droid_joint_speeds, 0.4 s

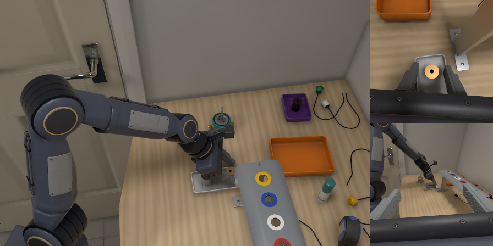R joints 4 6 3 103 65 86 62, 380 -67 313, -5 99 -9, 98 6 17, 110. L joints -1 6 -49 113 31 23 115, 400 495 45, 56 12 -82, 21 -98 0, 44. Torso joints 386. Base. Camera 469 -49 999, -19 56 -81, 96 29 -3

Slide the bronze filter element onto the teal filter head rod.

[0.00, 0.00, 0.00, 0.00, 0.00, 0.00, 0.00, 0.00, 0.05, 0.03, 0.03, 0.01, 0.10, -0.01, -0.10, 0.60, 0.000, 0.000, 0.000, 0.000]
